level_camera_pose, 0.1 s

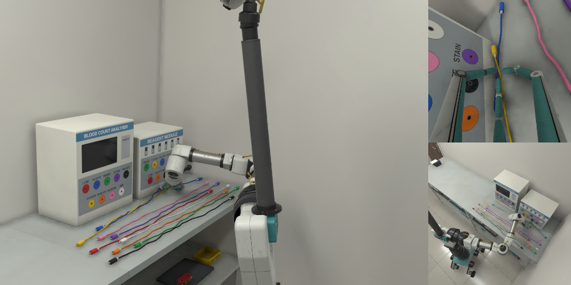R -166 744 2154, -10 59 80, 7 81 -58, 20, tips 0 -16 200, 13 8 199, -16 6 200. Base. Camera 1660, 1 23 97, 100 -6 0
R459686788490559580507581442020t500500500i500500500m500500500 B500500500

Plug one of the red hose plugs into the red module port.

R462686788502559581498581441021t500501499i500501500m501506501
